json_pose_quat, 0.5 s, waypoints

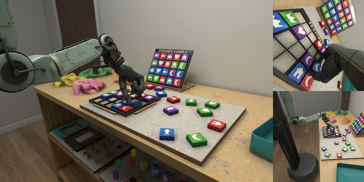R 488 -34 56, -19 -40 -89, 98 -3 -20, 25, tips 19 26 148, 20 85 150, 8 53 81, -13 50 71. Base. Camera -26 -542 348, 68 65 -33, 68 -73 -5
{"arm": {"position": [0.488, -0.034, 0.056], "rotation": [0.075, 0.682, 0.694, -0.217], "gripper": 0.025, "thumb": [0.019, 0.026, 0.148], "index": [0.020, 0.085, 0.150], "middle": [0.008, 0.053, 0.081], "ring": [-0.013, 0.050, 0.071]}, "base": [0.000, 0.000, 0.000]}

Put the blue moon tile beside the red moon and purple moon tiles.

{"arm": {"position": [0.488, -0.035, 0.053], "gripper": 0.010, "thumb": [0.020, 0.031, 0.148], "index": [0.021, 0.080, 0.149], "middle": [0.008, 0.053, 0.080]}}
